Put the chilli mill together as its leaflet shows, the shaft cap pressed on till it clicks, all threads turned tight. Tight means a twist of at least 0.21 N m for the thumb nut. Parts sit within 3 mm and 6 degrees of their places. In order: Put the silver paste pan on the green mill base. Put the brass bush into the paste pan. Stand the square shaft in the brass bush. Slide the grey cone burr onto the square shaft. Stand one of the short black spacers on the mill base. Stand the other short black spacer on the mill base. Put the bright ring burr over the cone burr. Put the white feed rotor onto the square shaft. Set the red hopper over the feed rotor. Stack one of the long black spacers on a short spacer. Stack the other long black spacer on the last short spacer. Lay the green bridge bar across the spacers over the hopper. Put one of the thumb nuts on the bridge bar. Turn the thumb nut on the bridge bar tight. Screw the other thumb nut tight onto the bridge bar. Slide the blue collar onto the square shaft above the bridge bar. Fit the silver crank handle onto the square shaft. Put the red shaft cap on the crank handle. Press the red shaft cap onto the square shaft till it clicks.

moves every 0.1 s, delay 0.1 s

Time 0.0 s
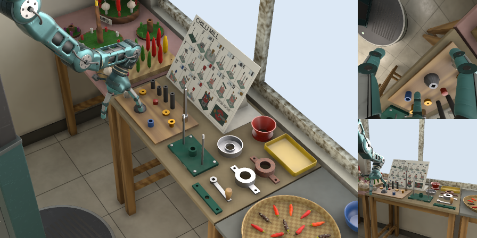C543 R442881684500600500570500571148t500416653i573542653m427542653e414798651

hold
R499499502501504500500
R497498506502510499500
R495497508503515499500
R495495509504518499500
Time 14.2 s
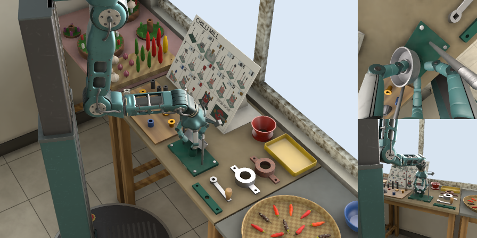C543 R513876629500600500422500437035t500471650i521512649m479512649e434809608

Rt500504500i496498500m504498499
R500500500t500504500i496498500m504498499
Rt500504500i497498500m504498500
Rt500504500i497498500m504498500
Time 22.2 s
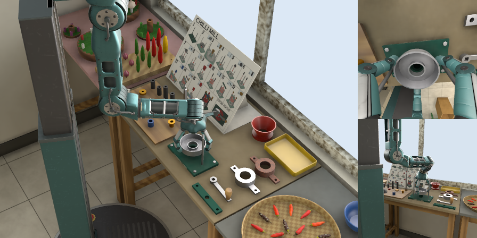C543 R513879628500600500495500400087t500447652i545526652m456525652e447810610

R500503500
R501505500
R500505500
R500505500
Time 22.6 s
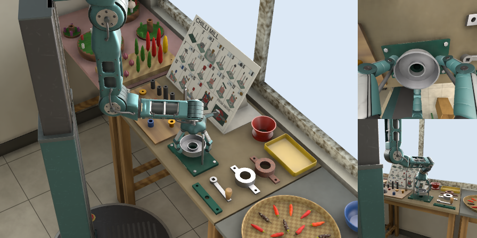C543 R513881628499600500495500400087t500447652i545526652m456525652e447810610

R500505500
R500503500
hold
hold
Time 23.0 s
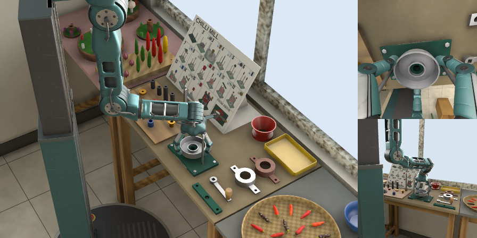C543 R513882628500600500495500400087t500447652i545526652m456525652e448810610

R500507500501500499500
R499514500
R499514499
R500509499t500509500i488492499m512493499
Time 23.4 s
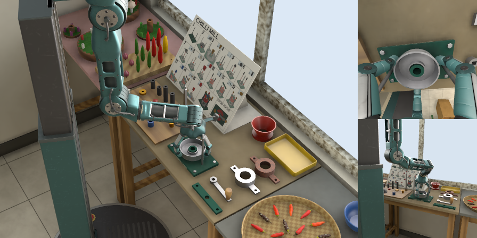C543 R512887628500600501495501400087t500447652i545526652m456525652e448810610

R501505500t500503500i496497500m504498500
Rt500499500i501500500m499500500
Rt500499500i501501500m499501500
Rt500498500i501501500m498501500
Rt500498500i502501500m498501500
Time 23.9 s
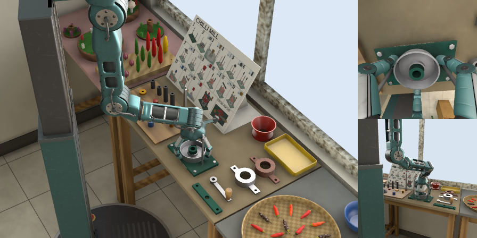C543 R513888628500600501494501400091t500445652i547527652m454526652e449810610

Rt500494500i505503500m494503500
Rt500494500i506504500m493504500
Rt500496500
hold
hold
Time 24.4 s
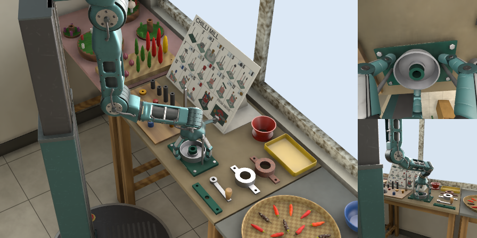C543 R513888628500600501495501400105t500439652i553530652m447530652e449810610

hold
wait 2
R499483501
R498467503t500506500i497498500m503498500
R494458511500501500500t500511500i492495500m508496500
